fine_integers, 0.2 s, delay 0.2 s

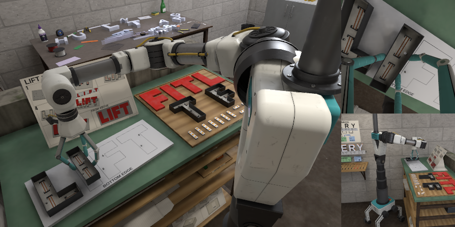R 558 -88 929, 0 1 -100, -53 -85 -1, 56, tips 0 -39 199, 28 16 199, -28 16 199. Base. Camera 98 352 1549, 23 -76 -60, -96 -27 -3
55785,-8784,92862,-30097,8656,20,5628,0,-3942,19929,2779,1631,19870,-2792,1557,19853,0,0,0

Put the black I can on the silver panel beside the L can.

55757,-8709,90469,-30069,8551,-23,4125,0,-2036,19547,2121,334,19585,-2341,316,19591,14,-12,0
